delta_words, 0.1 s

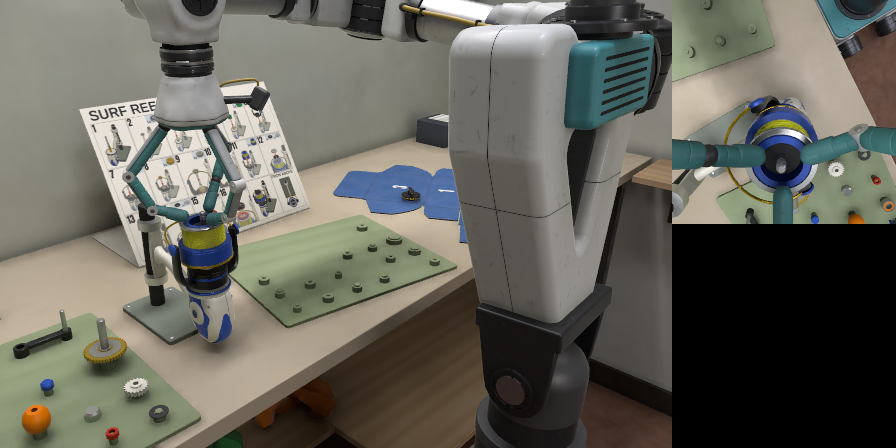R -170 313 700, 0 100 0, -24 0 -97, 30, tips 0 -22 167, 19 10 167, -19 10 167. Camera 486, 0 39 92, 100 -1 0

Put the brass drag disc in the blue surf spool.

R right 0 open 4t500499501i501502500m498501500
